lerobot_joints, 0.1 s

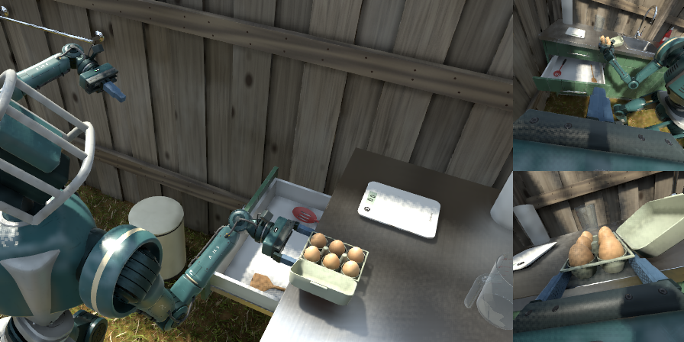R joints 18 -4 17 108 -87 -74 -125, 406 -511 303, -1 -100 -4, -100 1 -1, 103. L joints 109 42 -103 54 -10 90 -82, 551 189 490, -13 -92 -37, -99 14 0, 0. Torso joints 299. Camera -350 -649 1169, 72 30 -63, 42 -91 5
{"right_j1.pos": 17.7, "right_j2.pos": -4.0, "right_j3.pos": 16.9, "right_j4.pos": 108.1, "right_j5.pos": -86.6, "right_j6.pos": -74.4, "right_j7.pos": -125.4, "right_grip.pos": 94, "left_j1.pos": 108.6, "left_j2.pos": 41.5, "left_j3.pos": -103.5, "left_j4.pos": 53.9, "left_j5.pos": -10.5, "left_j6.pos": 89.8, "left_j7.pos": -81.9, "left_grip.pos": 0, "t1.pos": 298.9}

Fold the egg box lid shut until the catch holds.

{"right_j1.pos": 17.2, "right_j2.pos": -1.9, "right_j3.pos": 18.1, "right_j4.pos": 106.8, "right_j5.pos": -86.2, "right_j6.pos": -72.7, "right_j7.pos": -123.6, "right_grip.pos": 94, "left_j1.pos": 108.6, "left_j2.pos": 41.5, "left_j3.pos": -103.5, "left_j4.pos": 53.9, "left_j5.pos": -10.5, "left_j6.pos": 89.7, "left_j7.pos": -81.9, "left_grip.pos": 0, "t1.pos": 299.0}
